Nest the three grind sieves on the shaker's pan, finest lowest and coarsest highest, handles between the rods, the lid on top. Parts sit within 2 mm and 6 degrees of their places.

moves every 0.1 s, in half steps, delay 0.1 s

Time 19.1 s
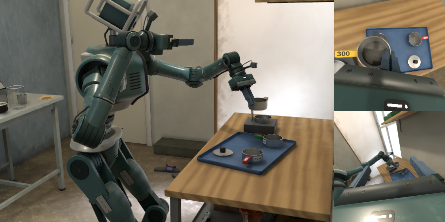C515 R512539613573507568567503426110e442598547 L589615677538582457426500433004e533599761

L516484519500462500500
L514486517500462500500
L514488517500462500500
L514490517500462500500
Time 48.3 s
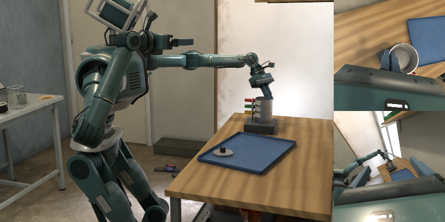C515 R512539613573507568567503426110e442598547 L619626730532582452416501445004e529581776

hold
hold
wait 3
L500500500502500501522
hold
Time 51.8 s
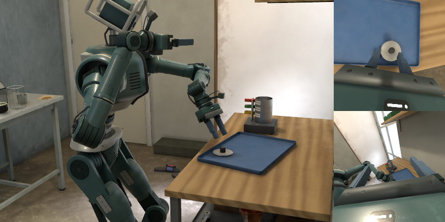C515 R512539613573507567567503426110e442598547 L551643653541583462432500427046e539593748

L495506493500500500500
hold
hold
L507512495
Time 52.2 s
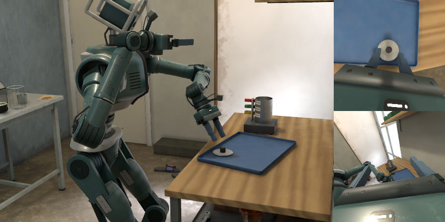C515 R512539613573507568567503426110e442598547 L550644652541583462432500427046e539594747

L512528489
L514540486
L513542488
L511540493
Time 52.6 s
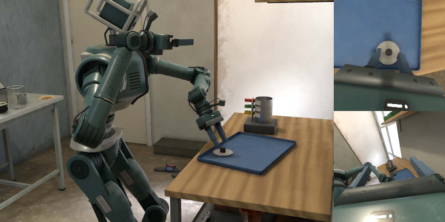C515 R512539613573507568567503426110e442598547 L553651649541583462432500427046e538597745

L507534495
L503518497
hold
L500500500
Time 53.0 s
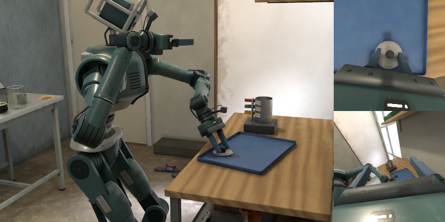C515 R512539613573507567567503426110e442598547 L553655649541583462432500427046e538600744

L500500500500500500460
L500500500500500500460
L500500500500500500460
L500500500500500500464
hold
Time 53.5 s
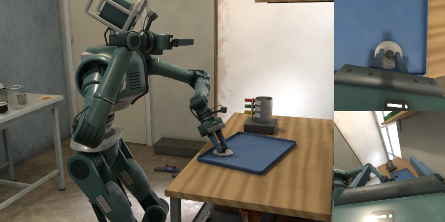C515 R512539613573507568567503426110e442598547 L553655649541583462432500427023e538600744

hold
hold
hold
L500484500
L500464500
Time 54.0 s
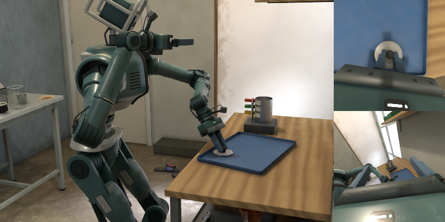C515 R512539613573507568567503426110e442598547 L553654649541583462432500427020e538599744

L502436504e512462505
L508416512500498500500e512452513
L521410531500496500500e508448531
L535416551500494500500e501448548
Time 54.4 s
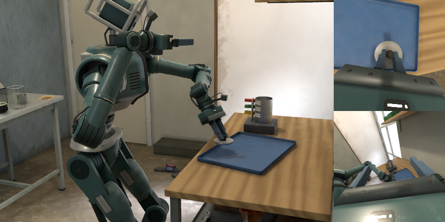C515 R512539613573507568567503426110e442598547 L556638652541583463433500426020e540590747

L548428567500494500500
L555440578500494500500
L558450583500492500500
L558452583500492500500
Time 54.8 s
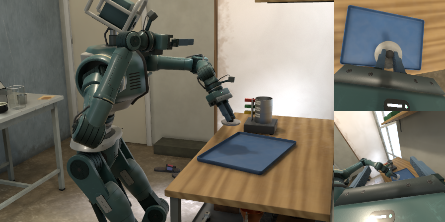C515 R512539613573507568567503426110e442598547 L567625667543583465436500423020e537582762

L560454584500490500500
L561458586500490500500
L561464589500492500500e469474555
L561470589502492501500e470482548
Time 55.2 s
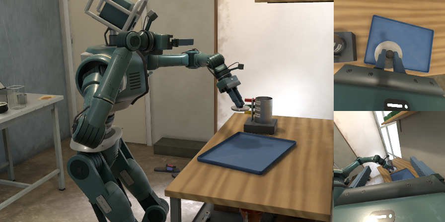C515 R512539613573507568567503426110e442598547 L581616688545583468442500418020e531577775

L563476590503490500500e471488544
L564484591501490498500
L566492592500490500500
L566494592500490500500
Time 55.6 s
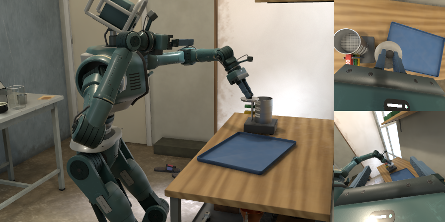C515 R512539613573507568567503426110e442598547 L595613708547584472448500415020e525576782

L561500589500490500500
L555500578501492498500
L541502560501494498500
L527502539500496500500
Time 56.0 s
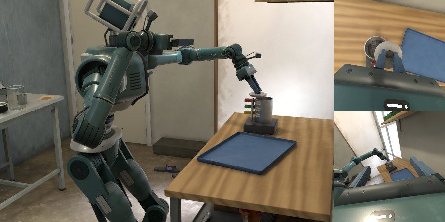C515 R512539613573507567567503426110e442598547 L605613721549584474452501412020e522576785

L513500519
L503500505
L500500500
hold
L503500500
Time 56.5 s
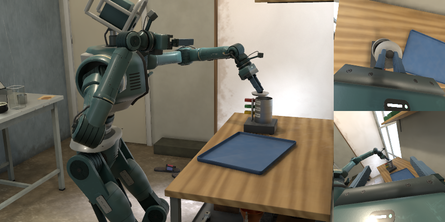C515 R512539613573507568567503426110e442598547 L606613724549584475453501412020e522576785

L512502505
L520506507
L523512507
L519518506
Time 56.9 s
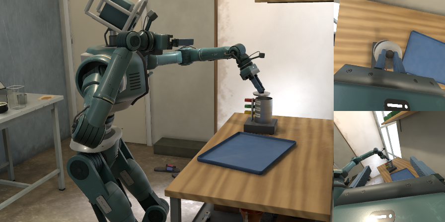C515 R512539613573507568567503426110e442598547 L609614725549584475453501412020e523577784

L510512503
hold
hold
hold
L500500500
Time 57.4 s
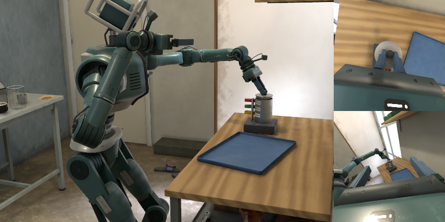C515 R512539613573507568567503426110e442598547 L611616725549584475453501412020e524578783

L500502500
L499504502
L499506502
L500508500
L500510500
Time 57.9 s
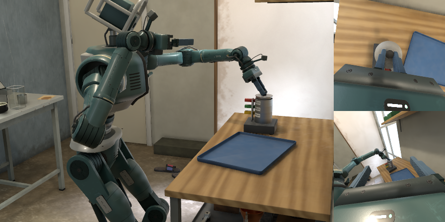C515 R512539613573507568567503426110e442598547 L611617726549584475453501412020e524578784

L498510499
L499508502
L500506500
L500506500
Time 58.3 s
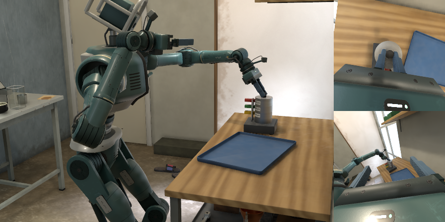C515 R512539613573507568567503426110e442598547 L611619726549584475453501412020e524579784

L500506500
L500504500
L500506500
hold
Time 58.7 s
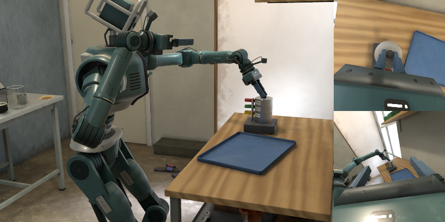C515 R512539613573507568567503426110e442598547 L611620726549583475453501412020e523579784

L500500500500500500500
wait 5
L500500500500500500526
hold
hold
hold
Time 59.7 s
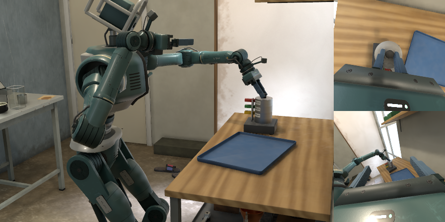C515 R512539613573507568567503426110e442598547 L611620726549583475453501412035e523579784

hold
hold
hold
L496488502
L490472505
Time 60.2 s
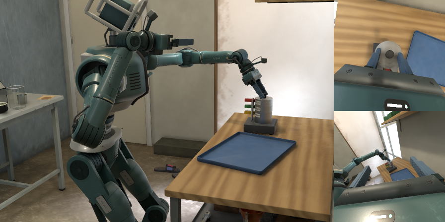C515 R512539613573507567567503426110e442598547 L611619726549583475453501412046e523579784

L478450508
L463434510500500500540
L437436510502500501540
L415450507502500501540
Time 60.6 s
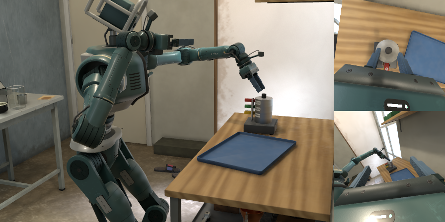C515 R512539613573507568567503426110e442598547 L603607728549583475453501412061e519575789

L408464503500500500540
L412474502499500502540
L432482503
L455488501
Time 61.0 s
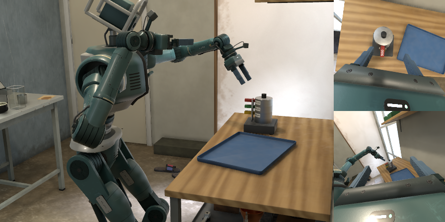C515 R512539613573507568568503426110e442598547 L587601728549583475453501412092e510573796

L477496499
hold
L500500500
L500500500
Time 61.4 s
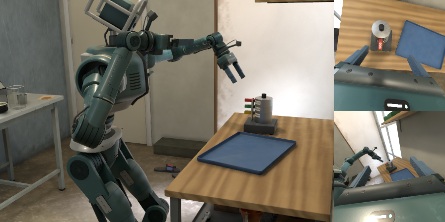C515 R512539613573507568567503426110e442598547 L582600728549584475453500412110e508573797

hold
hold
hold
hold
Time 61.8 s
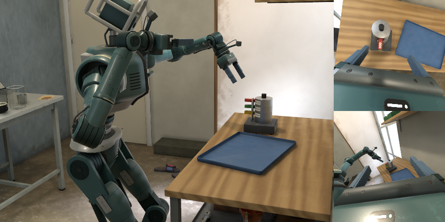C515 R512539613573507568567503426110e442598547 L582600728549584475453500412110e508573797

hold
hold
hold
hold
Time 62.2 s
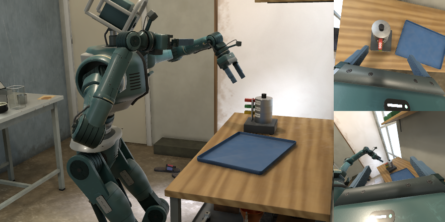C515 R512539613573507568567503426110e442598547 L582600728549584475453500412110e508573797

done
